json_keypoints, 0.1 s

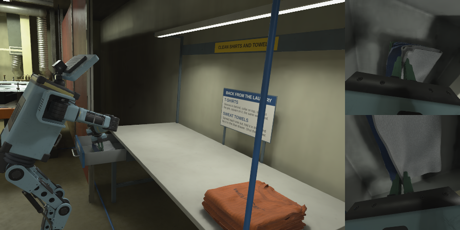R 415 72 736, 20 -2 -98, 97 -13 20, 8. L 442 285 739, 20 -4 -98, 97 -13 20, 7. Base. Camera -194 -1674 1404, 58 79 -20, 81 -58 6
{"right": {"points": [391.4, 74.8, 853.6, 401.9, 74.3, 733.3, 428.7, 70.7, 738.8]}, "left": {"points": [418.2, 289.3, 856.7, 455.1, 283.1, 741.9, 428.6, 286.7, 736.4]}, "base": [0.0, 0.0, 0.000]}

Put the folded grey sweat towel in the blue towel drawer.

{"right": {"points": [383.1, 76.0, 850.4, 394.9, 75.6, 730.2, 421.2, 72.0, 735.9]}, "left": {"points": [408.9, 289.3, 853.3, 447.7, 283.4, 739.1, 421.4, 287.0, 733.2]}, "base": [-0.1, 0.0, 0.000]}
